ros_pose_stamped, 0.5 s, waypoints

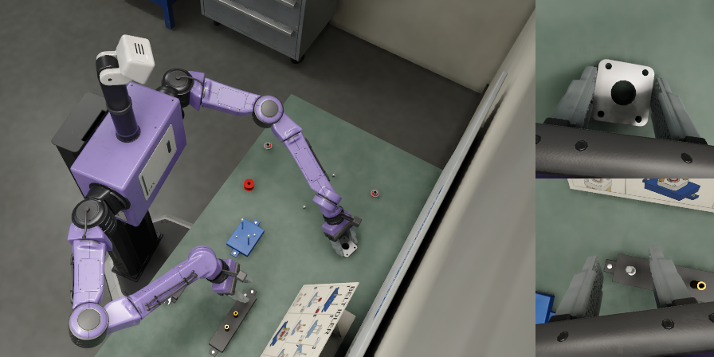R 492 -194 136, 56 12 -82, 21 -98 0, 49. L 730 115 21, 52 -24 -82, -40 -91 0, 57. Base. Camera 706 -690 1775, -16 47 -87, 92 38 4
right_pose: {position: {x: 0.4921, y: -0.1939, z: 0.1356}, orientation: {x: -0.948, y: -0.102, z: -0.300, w: 0.031}}
right_gripper: {position: 0.0490}
left_pose: {position: {x: 0.7303, y: 0.1153, z: 0.0207}, orientation: {x: 0.933, y: -0.197, z: 0.294, w: 0.064}}
left_gripper: {position: 0.0570}
base: {forward: 0.0000, left: 0.0000, turn_left: 0.000}

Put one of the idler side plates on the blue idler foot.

right_pose: {position: {x: 0.4921, y: -0.1941, z: 0.1354}, orientation: {x: -0.948, y: -0.102, z: -0.300, w: 0.031}}
left_pose: {position: {x: 0.6611, y: 0.0933, z: 0.0728}, orientation: {x: 0.937, y: -0.174, z: 0.297, w: 0.057}}
left_gripper: {position: 0.0470}
